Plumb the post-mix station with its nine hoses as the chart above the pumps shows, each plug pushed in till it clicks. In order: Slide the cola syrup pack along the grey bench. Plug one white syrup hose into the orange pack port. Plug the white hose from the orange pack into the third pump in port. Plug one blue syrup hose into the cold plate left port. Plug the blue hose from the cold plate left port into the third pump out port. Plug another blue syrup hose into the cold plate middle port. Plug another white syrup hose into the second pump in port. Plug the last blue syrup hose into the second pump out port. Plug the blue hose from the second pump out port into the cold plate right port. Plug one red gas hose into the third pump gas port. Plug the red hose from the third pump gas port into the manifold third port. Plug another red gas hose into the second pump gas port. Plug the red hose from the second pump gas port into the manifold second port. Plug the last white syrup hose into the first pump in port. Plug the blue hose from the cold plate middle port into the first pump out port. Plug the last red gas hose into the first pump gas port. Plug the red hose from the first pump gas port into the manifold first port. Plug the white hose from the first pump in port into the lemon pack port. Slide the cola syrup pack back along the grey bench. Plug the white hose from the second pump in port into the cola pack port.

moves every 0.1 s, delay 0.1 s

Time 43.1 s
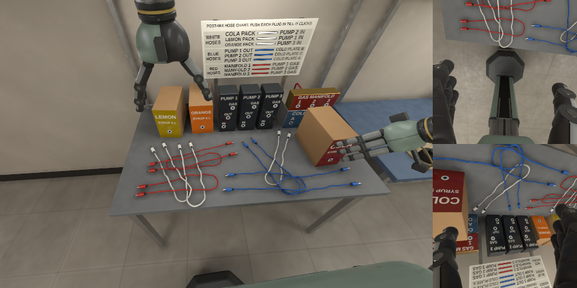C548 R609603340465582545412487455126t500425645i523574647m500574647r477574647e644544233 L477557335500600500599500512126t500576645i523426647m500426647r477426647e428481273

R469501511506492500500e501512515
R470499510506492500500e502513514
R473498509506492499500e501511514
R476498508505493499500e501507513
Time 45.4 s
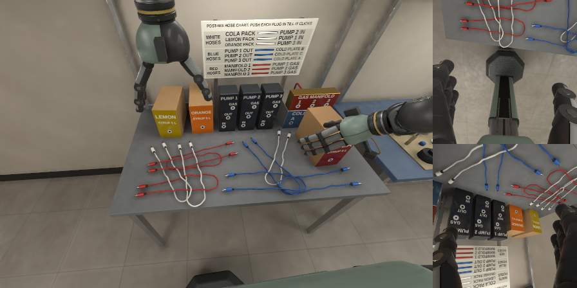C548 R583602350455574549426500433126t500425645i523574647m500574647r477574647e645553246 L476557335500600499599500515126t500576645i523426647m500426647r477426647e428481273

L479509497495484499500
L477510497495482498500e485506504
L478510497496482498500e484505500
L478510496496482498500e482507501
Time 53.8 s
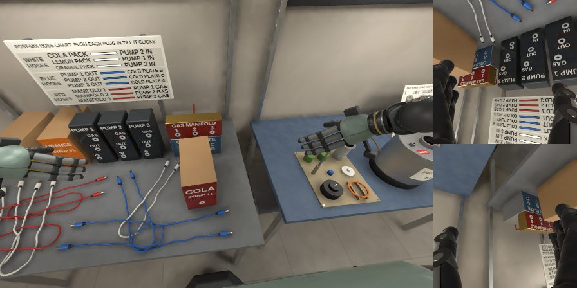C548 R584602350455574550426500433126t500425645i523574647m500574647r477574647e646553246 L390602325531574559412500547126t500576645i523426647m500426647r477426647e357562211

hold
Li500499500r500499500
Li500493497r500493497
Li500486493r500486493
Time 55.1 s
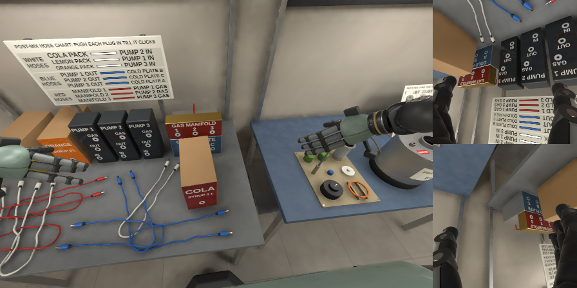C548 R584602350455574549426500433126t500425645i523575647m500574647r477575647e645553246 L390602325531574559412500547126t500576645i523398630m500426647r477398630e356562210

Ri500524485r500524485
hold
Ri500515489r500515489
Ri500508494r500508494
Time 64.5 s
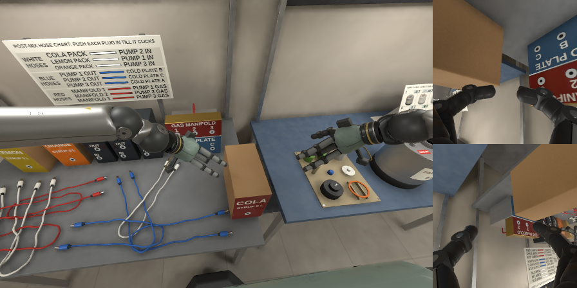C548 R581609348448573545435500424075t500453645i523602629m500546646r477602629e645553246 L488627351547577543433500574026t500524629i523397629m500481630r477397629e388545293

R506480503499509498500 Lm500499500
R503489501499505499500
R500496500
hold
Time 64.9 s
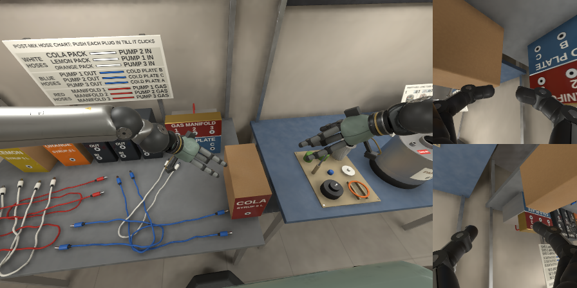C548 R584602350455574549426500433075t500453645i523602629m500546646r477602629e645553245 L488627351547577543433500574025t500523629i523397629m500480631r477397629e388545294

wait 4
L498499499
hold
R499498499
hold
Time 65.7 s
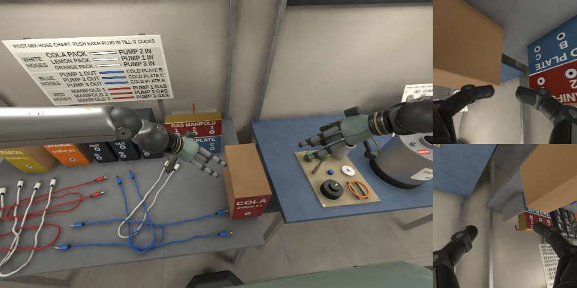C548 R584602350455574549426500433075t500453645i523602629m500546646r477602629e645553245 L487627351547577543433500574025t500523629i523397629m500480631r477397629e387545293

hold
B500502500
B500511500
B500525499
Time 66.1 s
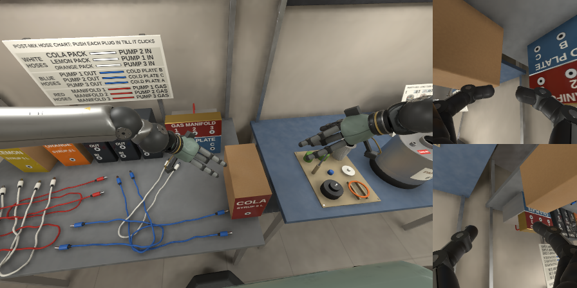C548 R584602350455574549426500433075t500453645i523602629m500546646r477602629e645553246 L487627351547577543433500574025t500523629i523397629m500480631r477397629e387545293

B500539498
B500550498
B500557499
B499558498
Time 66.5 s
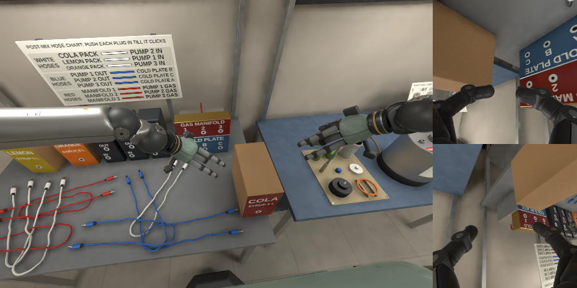C548 R582602350455574549426500432075t500453645i523602629m500546646r477602629e643553246 L486627351547577543433500574025t500522629i523397629m500480631r477397629e385545292

B499555498
B500546498
B500534499
B500520500
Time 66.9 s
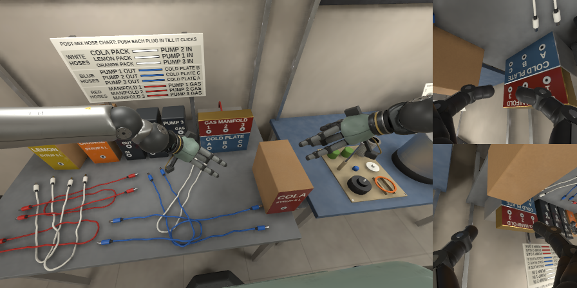C548 R584601350455575549426500433075t500453645i523602629m500546646r477602629e647553246 L488627351548577543433500574025t500522629i523397629m500480631r477397629e389545294

hold
hold
hold
hold
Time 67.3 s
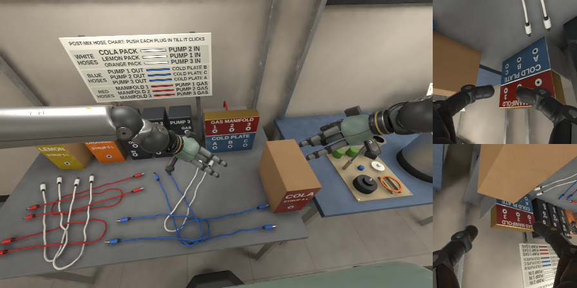C548 R584602350455574549426500433075t500453645i523602629m500546646r477602629e646553245 L488627351548577543433500574025t500522629i523397629m500480631r477397629e388545294

hold
hold
hold
hold
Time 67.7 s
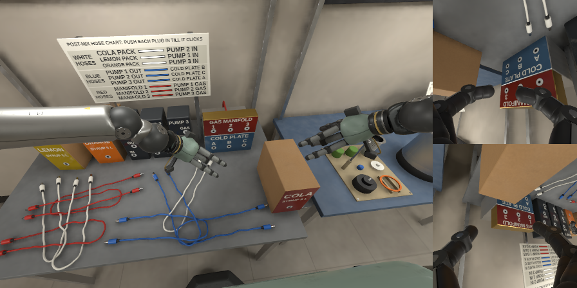C548 R583602350455574549426500433075t500453645i523602629m500546646r477602629e645553246 L487627351547577543433500574025t500522629i523397629m500480631r477397629e387545293

hold
hold
L497507503499496500500
L494516508497492501500
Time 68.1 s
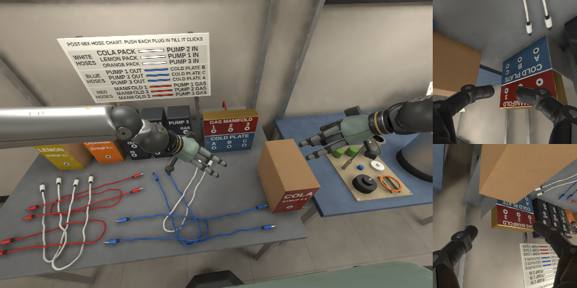C548 R584602350455574549426500433075t500453645i523602629m500546646r477602629e645553245 L488627351547577543433500574025t500522629i523397629m500480631r477397629e387545293

L492525513495489501500
L492529516495486501500
L491532517495485501500
L491533518494484501500e518516513
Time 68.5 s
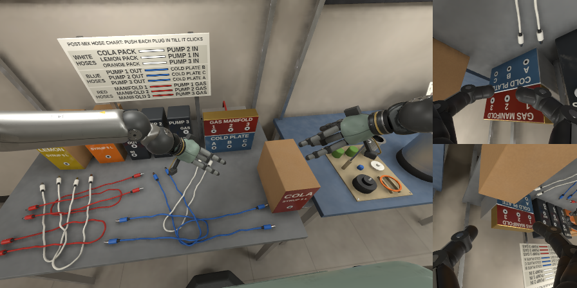C548 R584602350455574549426500433075t500453645i523602629m500546646r477602629e645553246 L485637357539580545422503562025t500522629i523397629m500479631r477397629e392550297

L490533518494484501500e520516512
L490534518494484500500e522518511
L490532517494484500500
L490529517494485499500
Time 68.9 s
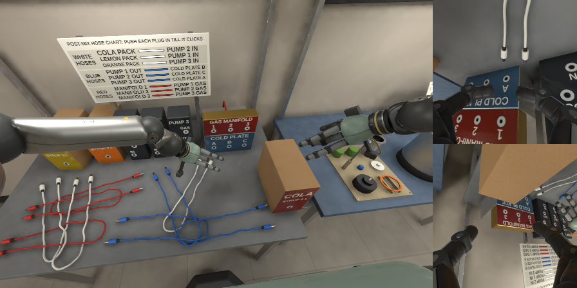C548 R584602350455574549426500433075t500453645i523602629m500546646r477602629e645553245 L481652365528585545409508542025t500522629i523397629m500479631r477397629e400558302

L492531516495487499500
L494534515496490499500
L498529510498494500500
L499522506
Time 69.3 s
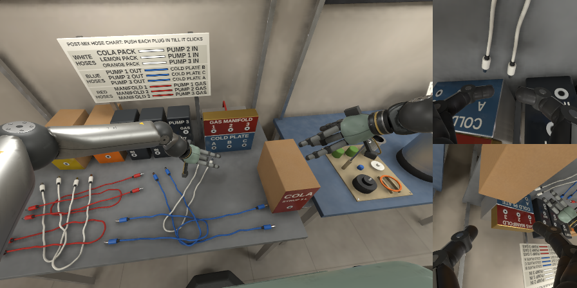C548 R584602350455574549426500433075t500453645i523602629m500546646r477602629e645553245 L477666372521588542403512523025t500522629i523397629m500479631r477397629e407567304

L500510502
hold
hold
hold
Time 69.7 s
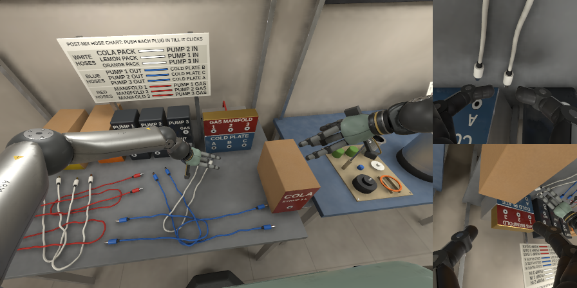C548 R584602350455574549426500433075t500453645i523602629m500546646r477602629e645553245 L477673374519589542403511521025t500522629i523397629m500479631r477397629e410571305

L500508503t500498500m500502500
L500517507500501499500t500495500m500505500
L501522507t500495498i500502502m500508497r500502501e516512503
L500521507500501500500t500499500i500500501m500501500r500501500e516512502
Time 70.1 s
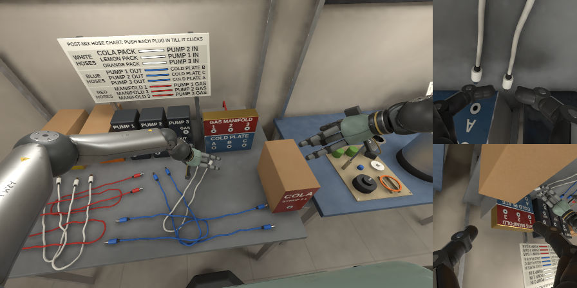C548 R584602350455574549426500433075t500453645i523602629m500546646r477602629e645553245 L477676376520589542403512521022t500521629i523397629m500481631r477397629e412573305

L501518505t500498500m500501500e515514501
L500514503t500495498i500502502m500509496r500501501e511511500
L500507501t500500501i500501500m500500501r500499500
Lt500499500i500499499m500502500
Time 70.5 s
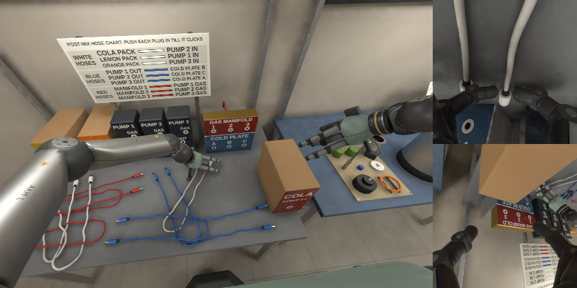C548 R583602350455574549426500433075t500453645i523602629m500546646r477602629e645553245 L478685379520589541403512522014t500518628i523398630m500486629r477398629e418578305

Lt500501502m500496503
Lt500501502i500496496
Lt500502502i500497497
Lt500502502
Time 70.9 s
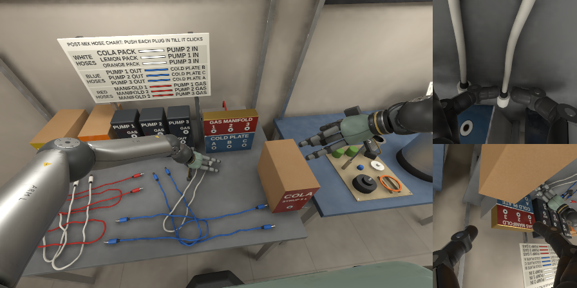C548 R584602350455574549426500433075t500453645i523602629m500546646r477602629e645553246 L478685379520589542403511522013t500516628i523399631m500486630r477397629e418578305

L499501498t500502503i500498498m500499500
Lt500500502m500502500
L500501499t500496502m500505500
L500501500t500496501
L501501501m500505500
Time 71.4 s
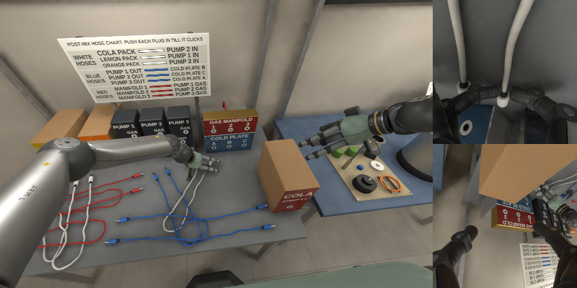C548 R584602350455574549426500433075t500453645i523602629m500546646r477602629e645553246 L478685379520589542403511522009t500514628i523400632m500488631r477398629e418578306

L501500501t500497501m500505500
L500500501t500499499m500507496
Lt500490493i500501500m500520486r500503502
Lt500482487i500503503m500530474r500506505
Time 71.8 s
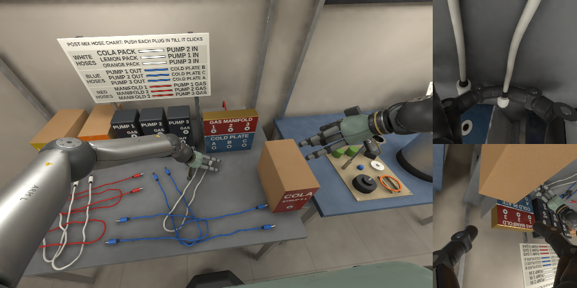C548 R584602350455574549426500433075t500453645i523602629m500546646r477602629e645553246 L478685380520589542403511522004t500512628i523400632m500490631r477398629e419578306

L500500499t500481486i500505504m500531473r500506505
Li500506504r500506505
Lt500481487i500507505r500506505
Lr500507505
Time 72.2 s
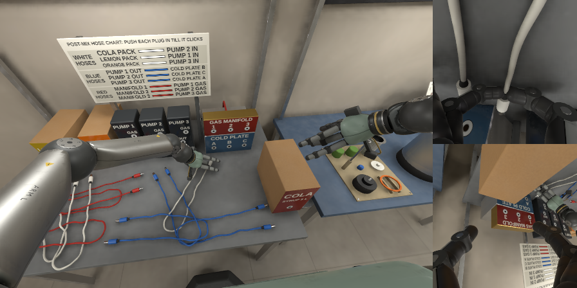C548 R584602350455574549426500433075t500453645i523602629m500546646r477602629e645553245 L478685380520589541403512522001t500511627i523404635m500492630r477405635e419578305

Li500507505r500507505
L498498499t500481486r500504503
L497490498r500504502
L494480497i500507504r500501500
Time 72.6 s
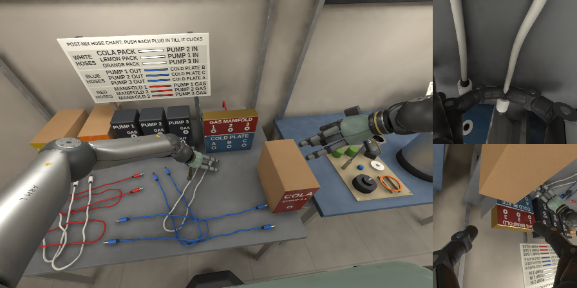C548 R583602350455574549426500433075t500453645i523602629m500546646r477602629e645553245 L478684380520589541403512522001t500511627i523407637m500492630r477411640e419578305

L485470492500499499500t500482488i500506504m500529476r500501500
L475466485498497498500t500485490i500507504m500525481r500505503
L465469480497496498500t500488493i500507504m500521486r500507504e460477488
L458475478497496497500i500504502r500507504e459480484
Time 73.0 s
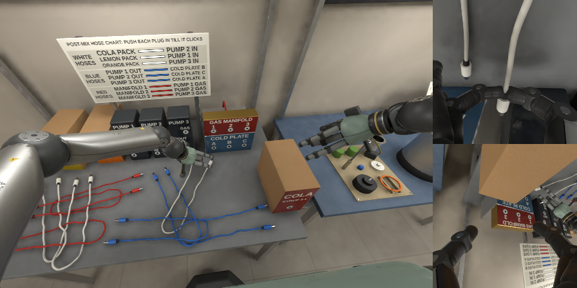C548 R583602350455574549426500433075t500453645i523602629m500546646r477602629e645553245 L471672375521589541403514519001t500511628i523416643m500492630r477415642e408571303

L453483480496496497500t500486491i500502501m500524482r500503501
L451489483496495496500t500484489i500501500m500527479
L449496488496495496500t500482487m500529475
L446501492496495496500t500485490i500502501m500525481r500503501
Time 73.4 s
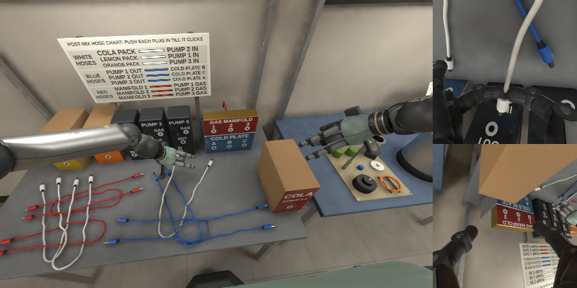C548 R584602350455574549426500433075t500453645i523602629m500546646r477602629e645553245 L451666368522590538403519511001t500511628i523419644m500492631r477420644e390565295

L446503494496495496500t500488493i500505502m500521486r500506502e477497480
L447503494497495496500t500491495m500517490e479496480
L447501493497495496500i500502501m500517489r500503501e481498481
L447500492497495495500t500490494i500501500r500499500e482498480
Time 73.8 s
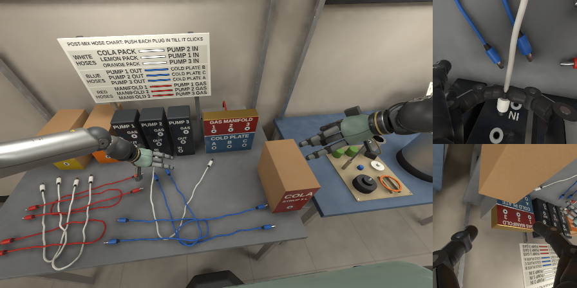C548 R584602350455574549426500433075t500453645i523602629m500546646r477602629e645553245 L428667365525590535403525503002t500511629i523423646m500492631r477425646e379563285

L447500492497495495500
L447502492497495496500
L446502493497495496500
L448501494497496495500i500498499r500499500
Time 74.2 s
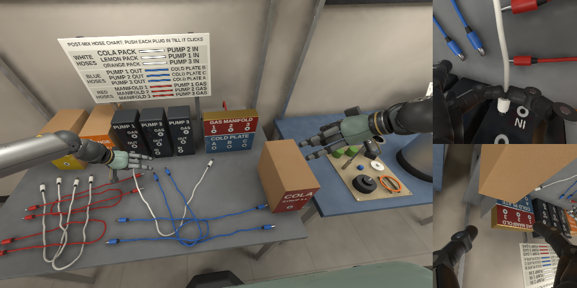C548 R584602350455574549426500433075t500453645i523602629m500546646r477602629e645553246 L405668362528590533405532494002t500511629i523424646m500492631r477423646e371563276

L447501493497496495500
L447503492498495496500
L450507493498495496500
L457511495498496496500
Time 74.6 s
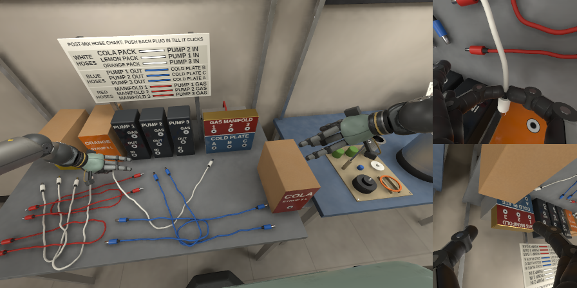C548 R584602350455574549426500433075t500453645i523602629m500546646r477602629e645553246 L382670359533589531408538487002t500511629i523423645m500492631r477422645e369564271

L469511502499497497500
L481511508
L493506507
L499502502
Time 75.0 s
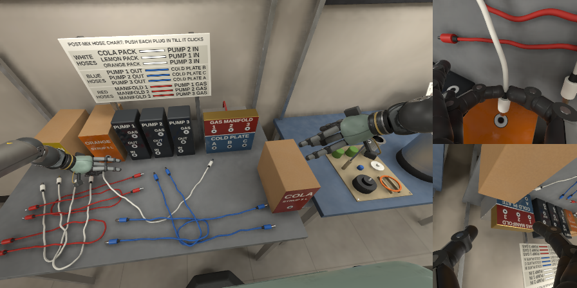C548 R584602350455574549426500433075t500453645i523602629m500546646r477602629e646553246 L370675361535588531411541483002t500511629i523423645m500492631r477422646e373570276

L500499499
L500499498500500500500
hold
hold
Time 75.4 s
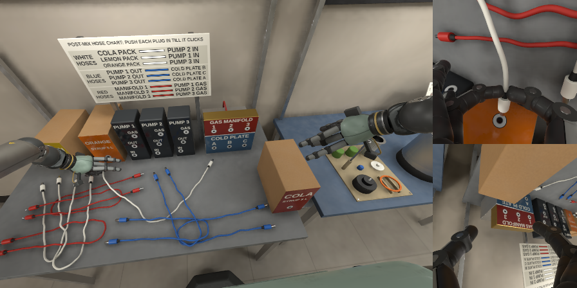C548 R584602350455574549426500433075t500453645i523602629m500546646r477602629e645553246 L370675361535588531410541483002t500511629i523423645m500492631r477422646e374570277

hold
hold
L501499499
L501498499
hold
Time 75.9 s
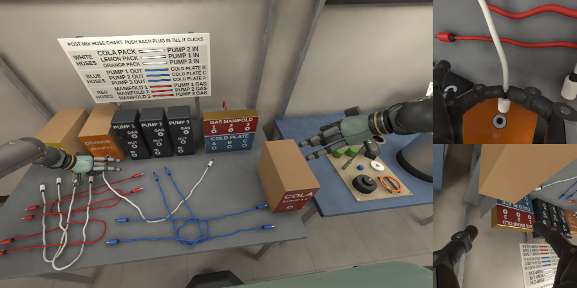C548 R584602350455574549426500433075t500453645i523602629m500546646r477602629e645553245 L370675361535589531410541483002t500511629i523423645m500492631r477422646e374571277

hold
hold
L501499499
L503499499 B500502500
L505499499 B500505500
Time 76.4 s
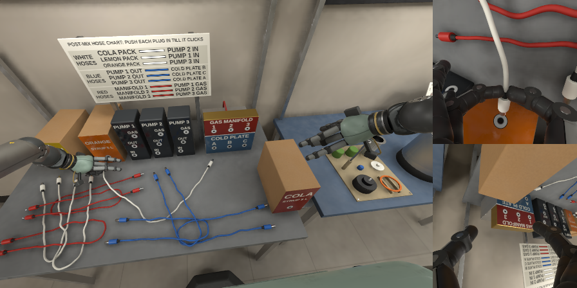C548 R584602350455574549426500433075t500453645i523602629m500546646r477602629e645553245 L371675361535589531410541483002t500511629i523423645m500492631r477422646e374570277

L506499499 B500507500
L507500499 B500508500
L509500500 B500510500
L512499500 B500512500
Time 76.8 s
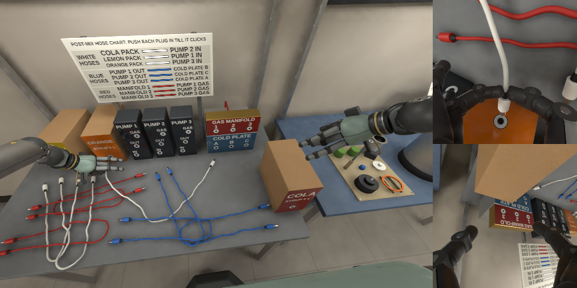C548 R584602350455574549426500433075t500453645i523602629m500546646r477602629e646553246 L374675361535589531410541483002t500511629i523423645m500492631r477422646e374570277

L512499500 B500514499
L513499500e500496501 B500515499
L514499500 B501515499
L515499500 B501515500
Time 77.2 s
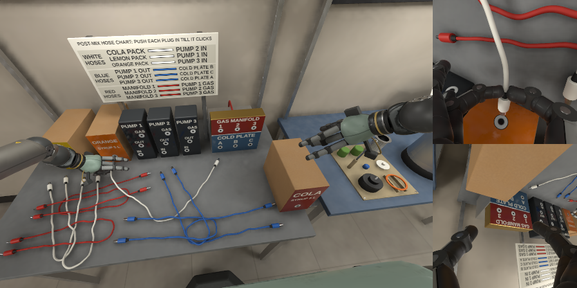C548 R584602350455574549426500433075t500453645i523602629m500546646r477602629e646553246 L379674362535589531410541483002t500511629i523423645m500492631r477422646e373569276

L516499500 B500516500
L515499500 B500516500
L514499499 B500515499
L514499500 B500514499
